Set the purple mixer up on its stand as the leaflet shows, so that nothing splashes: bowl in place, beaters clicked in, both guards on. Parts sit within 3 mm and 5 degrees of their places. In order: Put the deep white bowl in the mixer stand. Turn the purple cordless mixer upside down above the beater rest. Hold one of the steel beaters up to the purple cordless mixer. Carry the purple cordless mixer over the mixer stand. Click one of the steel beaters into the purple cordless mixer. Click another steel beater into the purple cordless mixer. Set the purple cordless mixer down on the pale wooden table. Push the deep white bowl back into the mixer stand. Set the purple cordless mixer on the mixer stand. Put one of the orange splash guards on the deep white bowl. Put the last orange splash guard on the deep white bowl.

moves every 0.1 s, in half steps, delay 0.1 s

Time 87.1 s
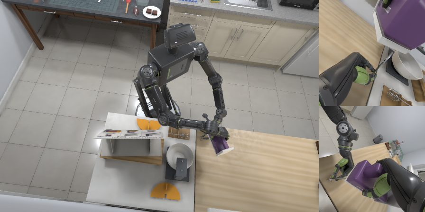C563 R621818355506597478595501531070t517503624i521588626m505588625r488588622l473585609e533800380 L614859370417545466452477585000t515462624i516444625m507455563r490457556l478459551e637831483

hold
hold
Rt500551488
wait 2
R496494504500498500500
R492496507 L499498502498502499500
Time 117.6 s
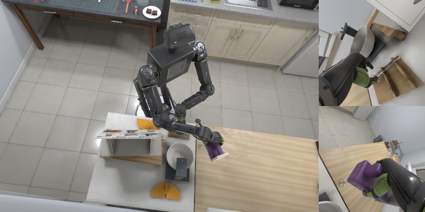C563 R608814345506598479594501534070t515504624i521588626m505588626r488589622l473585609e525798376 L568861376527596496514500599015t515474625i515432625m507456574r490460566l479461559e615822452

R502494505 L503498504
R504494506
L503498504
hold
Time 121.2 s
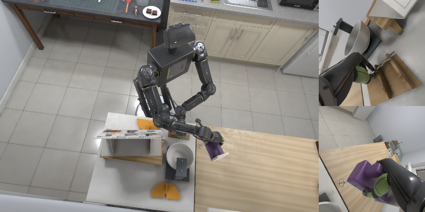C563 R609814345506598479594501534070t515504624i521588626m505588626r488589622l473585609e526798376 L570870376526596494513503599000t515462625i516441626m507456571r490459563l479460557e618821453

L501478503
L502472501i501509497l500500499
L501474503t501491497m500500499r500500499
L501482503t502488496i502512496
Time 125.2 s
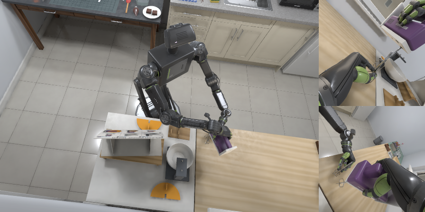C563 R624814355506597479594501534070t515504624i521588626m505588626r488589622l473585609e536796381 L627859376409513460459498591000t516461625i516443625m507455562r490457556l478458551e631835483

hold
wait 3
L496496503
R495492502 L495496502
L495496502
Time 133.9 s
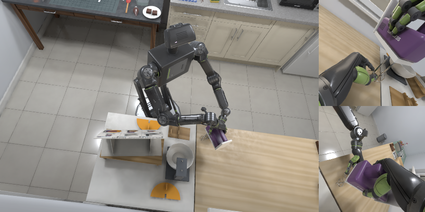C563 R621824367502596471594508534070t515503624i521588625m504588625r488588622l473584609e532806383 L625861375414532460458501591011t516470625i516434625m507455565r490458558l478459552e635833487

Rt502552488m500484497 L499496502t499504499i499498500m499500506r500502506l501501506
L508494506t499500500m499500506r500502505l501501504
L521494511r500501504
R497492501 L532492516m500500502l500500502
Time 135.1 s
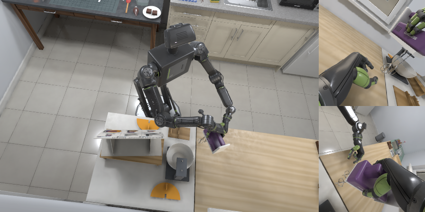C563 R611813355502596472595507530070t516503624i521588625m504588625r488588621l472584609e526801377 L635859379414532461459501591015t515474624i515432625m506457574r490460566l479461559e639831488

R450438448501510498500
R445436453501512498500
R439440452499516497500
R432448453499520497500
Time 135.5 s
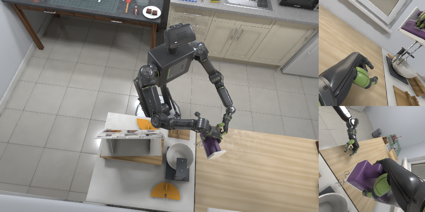C563 R599801344501596472598506521070t516503624i521588625m504588625r488588622l473584609e520794373 L635859379414532461459501591015t515474624i515432625m506457574r490460566l479461559e639831488

R423460453501522498500
R417474456502524496500
R411490458500524496500
R408510461499524497500
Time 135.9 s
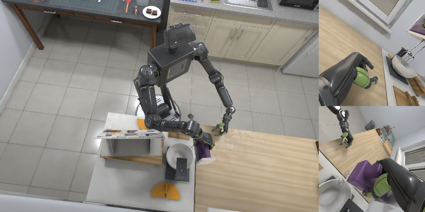C563 R582796333498597474600503504070t516503624i521588625m504588625r488588622l473584609e508794370 L635859379414532461459501591015t515474624i515432625m506457574r490460566l479461559e639831488

R408522465501522498500
R422534472501518498500
R438542476499514497500
R462548481498508499500
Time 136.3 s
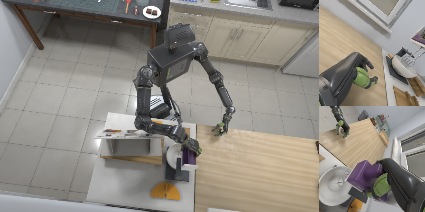C563 R565804326497597475600501490070t516503624i521588625m504588625r488588622l473584609e493801372 L635859379414532461459501591015t515474624i515432625m506457574r490460566l479461559e639831488

R482544487499504502500
R495532493
R499518497
R499506502
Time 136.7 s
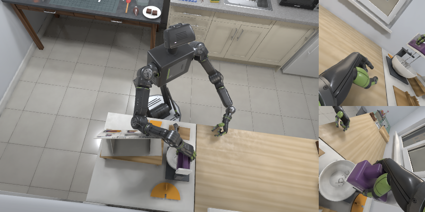C563 R562813323496597476599502489070t516503624i521588625m504588625r488588622l473584609e490805374 L635859379414532461459501591015t515474624i515432625m506457574r490460566l479461559e639831488

hold
hold
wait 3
R502492505
R504492506
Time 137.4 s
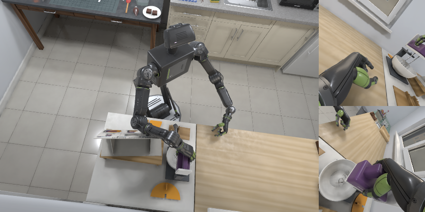C563 R562813323496597475599502489070t516503624i521588625m504588625r488588622l473584609e490805374 L635859379414532461459501591015t515474624i515432625m506457574r490460566l479461559e639831488

L500498504
hold
R501492503498500499500
L501496503
R500494504
R499498506
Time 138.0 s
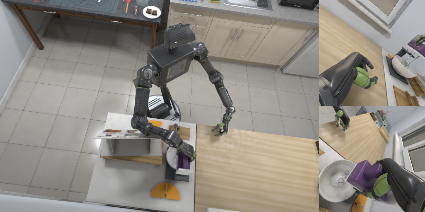C563 R563813323496597475599501489070t516503624i521588625m504588625r488588622l473584609e490805374 L635859379414532461459501591015t515474624i515432625m506457574r490460566l479461559e639831488

R501502507497498501500
R502506505497496501500
R502510505
R500510504
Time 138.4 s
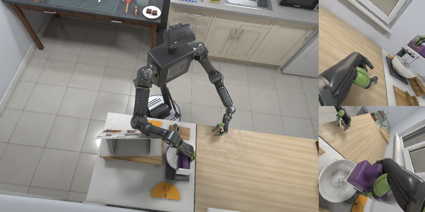C563 R563815324496597475600501490070t516503624i521588625m504588625r488588622l473584609e490806374 L635859379414532461459501591015t515474624i515432625m506457574r490460566l479461559e639831488

R500508504
R500508504
R501512503
R499506502
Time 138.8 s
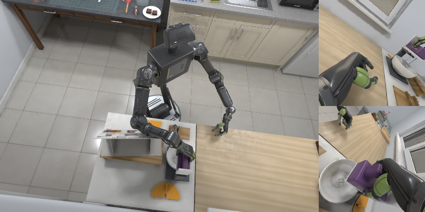C563 R563819324496597475600502490070t516503624i521588625m504588625r488588622l473584609e489808375 L635859380414532461459501591015t515474624i515432625m506457574r490460566l479461559e639831488

R500502504
R500500504
hold
hold
hold
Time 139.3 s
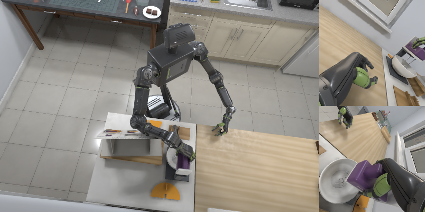C563 R563819324496597474600501490070t515503624i521588625m504588625r488588622l473584609e489808375 L635859379414532461459501591015t515474624i515432625m506457574r490460566l479461559e639831487

R499500502
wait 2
R499498502
R499496502
R501494503
R500492504
R500494504t500552488i499472497m501485497r501493500
R498496504
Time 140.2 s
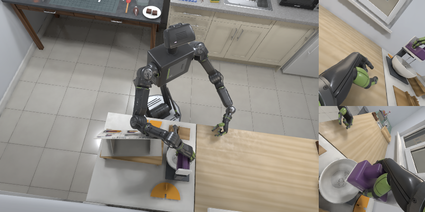C563 R563819324496597475600502490070t516503624i521588625m504588625r488588622l473584609e489808375 L635859379414532461459501591015t515474624i515432625m506457574r490460566l479461559e639831488

R498498504
R498500504
hold
hold
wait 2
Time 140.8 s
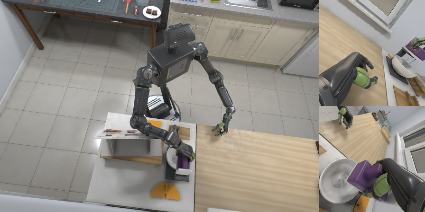C563 R563819324496597474600501490070t515503624i521588626m505588625r488589622l473585609e489808375 L635859379414532461459501591015t515474624i515432625m506457574r490460566l479461559e639831488

R501500503
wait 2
R501498503
R501496503
R500492504
Rt502552488m500484497l500499500
R500494504500502500500
R500496504
R500498504
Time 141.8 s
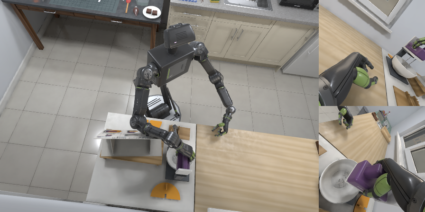C563 R563819325496597475599501489070t515503624i521588626m504588625r488589622l472585609e489808375 L635859379414532461459501591015t515474624i515432625m506457574r490460566l479461559e639831488

R500500504
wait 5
R501494503
Rt503552488l500500501
hold
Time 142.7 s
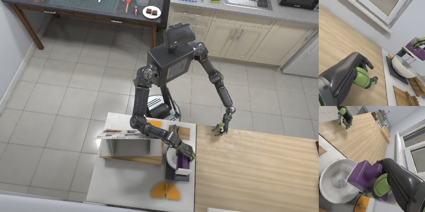C563 R563819325496597475599501489070t515503624i521588626m504588625r488589622l472585609e489808375 L635859379414532461459501591015t515474624i515432625m506457574r490460566l479461559e639831488

R500494504l500499500
hold
hold
hold
hold
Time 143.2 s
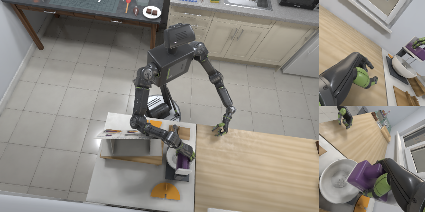C563 R563819325496597475599501490070t515504624i521588626m504588625r488589622l472585609e489808375 L635859379414532461459501591015t515474624i515432625m506457574r490460566l479461559e639831488

R501500503t502538495i499480499m500489499r501495500l501500500 L500492509
R501502503t500511500i500494500m500497500r500499500l501500500 L499484515
Rt500499500i500501500m500501500r500501500l500501500 L502474523
Rt500497500i500503500m500503500r500504500 L503466530499500502500
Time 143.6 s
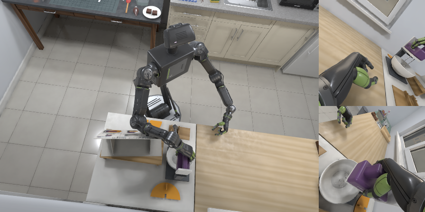C563 R563819325496597475599501489072t515502624i521589626m504589626r488589622l472585609e489808375 L635856382414532461459501591015t515474624i515432625m506457574r490460566l479461559e640831491

R500500504t500495500i500506500m500505500r500506500l500505500 L504458538
Rt500489499i500511500m500513499r500511500l499517495 L504452542
R499498502t500491500m500509500l500515495 L503450544
Rt500496500l500509496 L504448542
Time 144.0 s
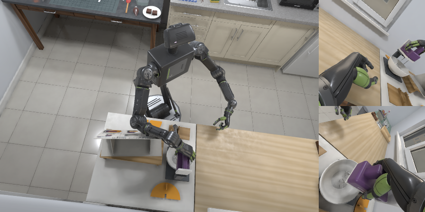C563 R563819325496597475599501489094t515491624i521600626m504600625r488600622l472599605e489808375 L636846390414532461459501591015t515474624i515432625m506457574r490460566l479461559e645828502

R499496502t500502501l501501499 L504448542
R499494502 L504448542
R499490502 L503454539
R499484502t500502500l500499501 L503462535500500500500e518476536
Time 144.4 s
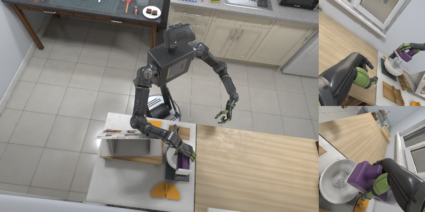C563 R563819325496597475599501489093t515493624i521601626m504600626r488601622l472600604e489808375 L637836398414532461459501591015t515474624i515432625m506457574r490460566l479461559e649824511

R499472502t500501500 L503470526
R498460504l500500501 L501480516
R497446505t500499500l500501500 L500490509
R498434508
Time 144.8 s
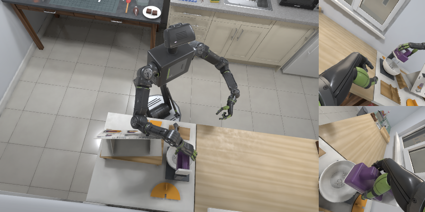C563 R563811325496597475599501490092t515494624i521601626m504600626r488601622l472599605e491804373 L637831402414532461459501591015t515474624i515432625m506457574r490460566l479461559e651821516

R499428511
R500432513
R500448513
R499464511
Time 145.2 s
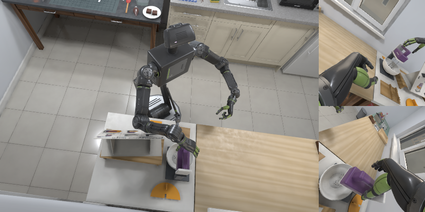C563 R563798327496597475599501489093t515493624i521601626m504600626r488601622l472600604e494797371 L637831402414532461459501591015t515474624i515432625m506457574r490460566l479461559e651821516

R497482505
hold
L497498501500498500500
hold
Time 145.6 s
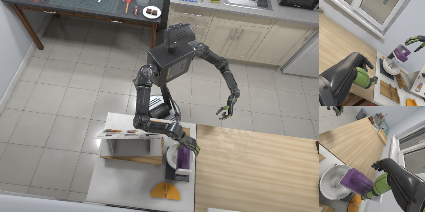C563 R563795328496597475599501489093t515493624i521601626m504600626r488601622l472600604e494796370 L637831402414532461459501591015t515474624i515432625m506457574r490460566l479461559e651821516

R499498502
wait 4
R496498500
hold
hold
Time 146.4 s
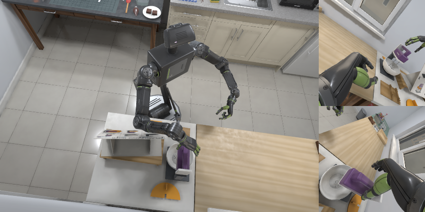C563 R563796327496597475599501489093t515493624i521601626m504600626r488601622l472600604e494796370 L637832402414532460458501591015t515474624i515432625m506457574r490460566l479461559e651821516

hold
hold
R494500499501502498500
R487504494501504498500
R477508488503508499500e477498502
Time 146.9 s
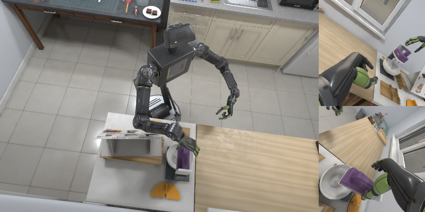C563 R562796327496597475599501488093t515493624i521601626m504600626r488601622l472600604e493797371 L637832402414532460458501591015t515474624i515432625m506457574r490460566l479461559e651821516

R468512484504512497500e463494502
R459514479504516496500e453494504
R450518475507518495500e448494505
R440520472507522495500e440488508
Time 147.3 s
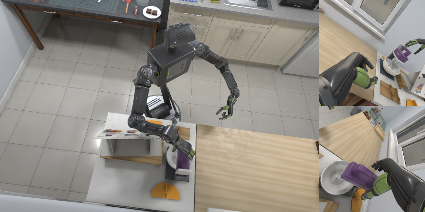C563 R553800322496598479597499477093t515493624i521601626m504600626r488601622l472600604e483795371 L637832402414532460458501591015t515474624i515432625m506457574r490460566l479461559e651821516

R430520470508524493500e434484512
R414528466510530494500i499495501e423484520
R397540460513536497500i498491502m498492501e418482526
R379548455514540498500i496486504m497486502e415478531
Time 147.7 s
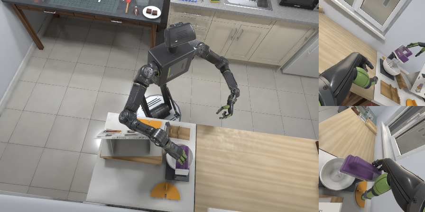C563 R541800318503599484591491460096t515493624i525611622m509614622r488601622l472600604e467791375 L638831404414531460458501591015t515474624i515432625m506457574r490460566l479461559e651821516

R368556451518544500500i495483505m496481503e414470537
R373550459517546497500i497489503m496487503e419464542 L496498491
R376512471510548494500i500501500m498499501e420452549
R366496482504550491500i501504499m500504500
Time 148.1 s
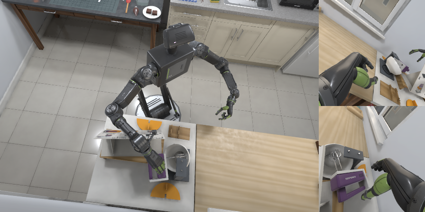C563 R512809308504600493573493432087t515493625i520595627m503594626r488601622l472600604e448784385 L636832401414532461459500591015t515474624i515432625m506457574r490460566l479461559e651821515

R346484481497554492500i501505499m501506499
R334474475490556497500
R328460472484554501500
R335446478479550503500
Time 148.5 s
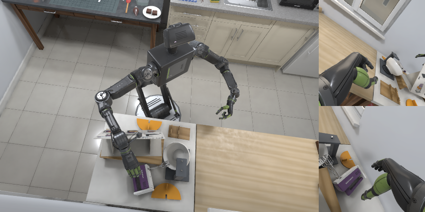C563 R477804303503599485540485410092t515493624i521600626m504600625r488601622l472600604e434771399 L637831402414532460458501591015t515474624i515432625m506457574r490460566l479461559e651821516

R348426486475544505500e468416564
R364408495472538506500e480408562
R385394503471534508500e493410555
R403386505470528510500e504414551
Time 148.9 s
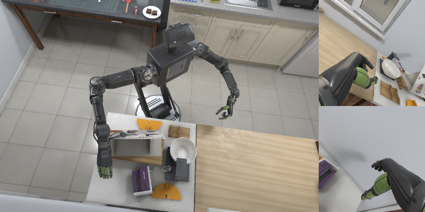C563 R446786300492594467513468406092t515493624i521600626m504600625r488601622l472600604e429752413 L637831402414532460459501591015t515474624i515432625m506457574r490460566l479461559e651821516

R425382507470522510500e512416544
R445384508472516511500e520422537
R462388508475512510500e524428532
R478396509478508509500e529436526
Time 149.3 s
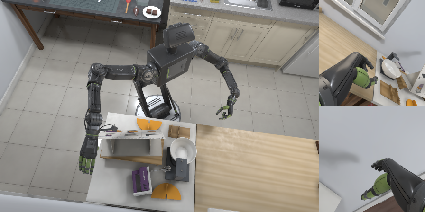C563 R433761300481584450505450414092t515493624i521600626m504600625r488601622l472600604e433735421 L637831402414532460458501591015t515474624i515432625m506457574r490460566l479461559e651821516

R489404508479504510500e529444521
R498418508482502509500e527454518
R504430506486502506500e524462514
R506448505488500505500e520472510
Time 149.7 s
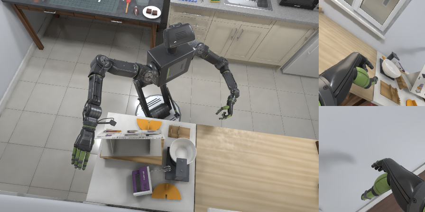C563 R432742301474576440506439421092t515493624i521600626m504600625r488601622l472600604e439725425 L637831402414532460458501591015t515474624i515432625m506457574r490460566l479461559e651821516

R507464504e514482507
R504480504496500503500e507490504
Re503496504
hold
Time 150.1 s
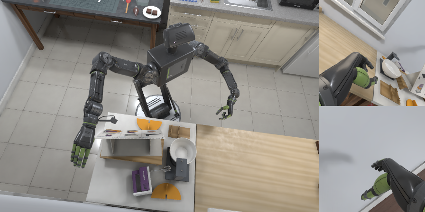C563 R433738301473573437508437423092t515493624i521600626m504600625r488601622l472600604e441722426 L637831402414532460458501591015t515474624i515432625m506457574r490460566l479461559e651821516

hold
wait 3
R502496505
hold
hold
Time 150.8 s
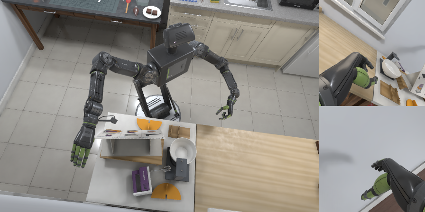C563 R433738301473573437508437423092t515493624i521600626m504600625r488601622l472600604e441722426 L637831402414532460458501591015t515474624i515432625m506457574r490460566l479461559e651821516

hold
R503496504 Lt500501501i500498501m500500501
Lt500510502i500488502m499499512r499500504l500501501
Lt500523502i500475502m498484537r499497529l501502516
Lt500532499i504470499m498453548r497470552l499488540
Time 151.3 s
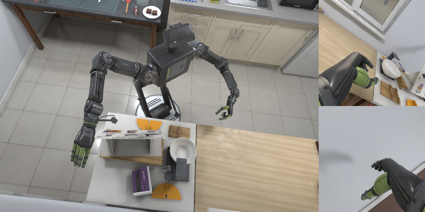C563 R433738301473573437508437423092t515493624i521600626m504600625r488601622l472600604e441722426 L637831402414532460458501591032t514484626i515419628m505456589r490461574l479463563e651821516

Lt501528497i503476497m499441537r497439549l494455546
Li505487497m500453514r497438526l492435525
Lr501466504l492447503
Lm500492499r501485498l498474493
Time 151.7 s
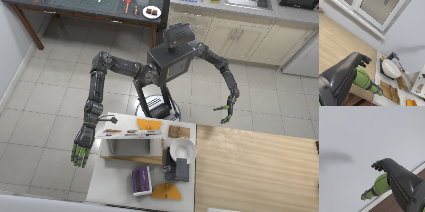C563 R433738301473573437508437423092t515493624i521600626m504600625r488601622l472600604e441722426 L637831402414532460458501591096t515511623i520395625m504397626r487399623l471404606e651821516

Lt499500500i501501500m500500499r501497499l501496499
L509496504499502497500t500496501i500505501m500505500r500503499l502501501
L522496509498502490500i500507501m500505500r500504499
L545492518496502480500t500494501m500506500r500504500l500502501
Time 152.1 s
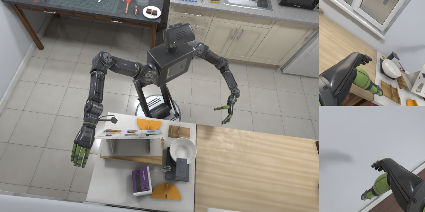C563 R433738301473573437508437423092t515493624i521600626m504600625r488601622l472600604e441722426 L639831403415534461459503591094t515508624i521400625m504399625r488400622l472399604e652820516

L569488528497502470500t500495501m500501500r500502500l500502501
L588482535496504462500t500485502i500506501m500503500
L597478539496506455500t500495501i500502500
L599476543496506453500t500488501i500507501m500505500
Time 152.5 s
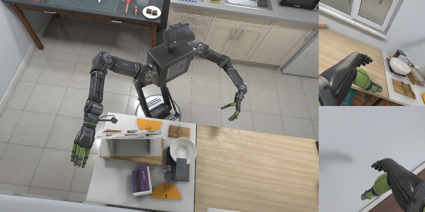C563 R433738301473573437508437423092t515493624i521600626m504600625r488601622l472600604e441722426 L656829409426555462464515592078t515497626i521406626m504402625r488402622l473403606e656814518

L600474546497506452500t500501500i500499500m500501500e521458511
L599472547497506452500t500507498i500497499m500499500e520458510
L596470550496508451500t500509498i500495499e518462509
L593470551497508452500e514466507
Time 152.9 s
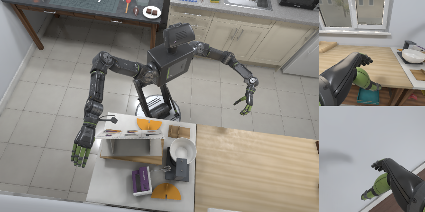C563 R433738301473573437508437423092t515493624i521600626m504600625r488601622l472600604e441722426 L678824419448577464477528593083t515501625i521404626m504403625r488402622l473403606e660806520

L592466553497508452500e513466506
L591464555497508452500e513466506
L589462556497510452500e511468505
L588460557499510453500e509468504
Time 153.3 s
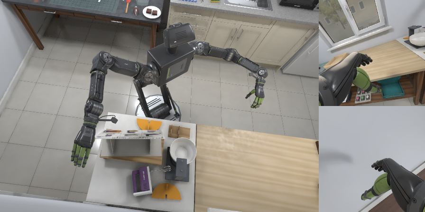C563 R433738301473573437508437423092t515493624i521600626m504600625r488601622l472600604e441722426 L699817431476591465495535594086t515503624i521403625m504403625r488402622l473403606e662799521

L583460557499510453500
L579462557500508455500
L575460556499508457500
L568462552500508460500
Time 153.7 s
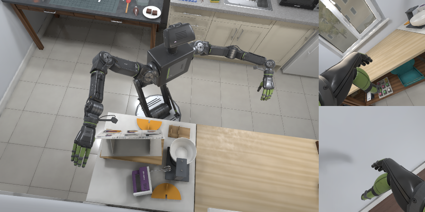C563 R433737301473573437508437423092t515493624i521600626m504600625r488601622l472600604e441722426 L718809443505594465513534593086t515503624i521403625m504403625r488402622l473403606e664792522

L559464547502508465500
L544472538500506473500
L529480526500504482500
L515488514501502489500
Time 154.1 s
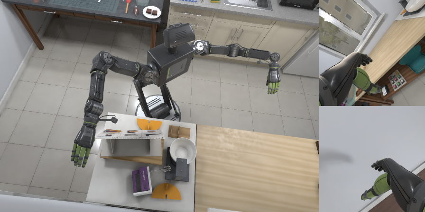C563 R433737301473573437508437423092t515493624i521600626m504600625r488601622l472600604e441722426 L729803451523591465523530593086t515503624i521403625m504403625r488402622l473403606e665789521

L504494504
hold
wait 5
L498498499
hold
